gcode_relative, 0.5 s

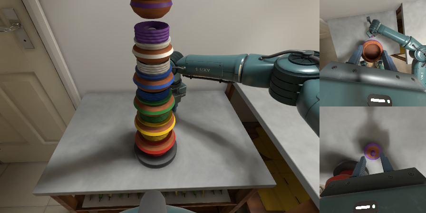R 563 -55 61, 3 2 -100, 50 -87 0, 42. L 428 0 470, 39 -16 -91, -38 -92 0, 55. Base. Camera 113 -3 492, 74 -3 -67, -4 -100 0

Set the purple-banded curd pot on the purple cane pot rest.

T1 G91 G1 X0.2 Y-0.1 Z-31.0
T2 G91 G1 X0.0 Y-0.7 Z-16.8 A0.0 B0.0 C0.0 S45.8
